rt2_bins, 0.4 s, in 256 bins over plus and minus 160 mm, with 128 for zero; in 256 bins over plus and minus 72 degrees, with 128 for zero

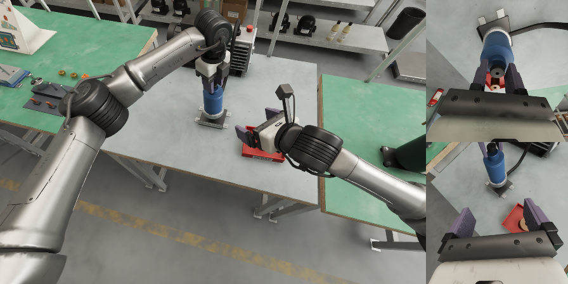R 516 -28 211, 57 63 -54, 74 -67 0, 94. L 653 125 187, 0 0 -100, 88 -47 0, 35. Camera 222 16 621, 45 12 -88, 25 -97 0

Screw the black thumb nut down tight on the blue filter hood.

0 128 128 128 128 128 128 1 129 128 127 128 128 210 255
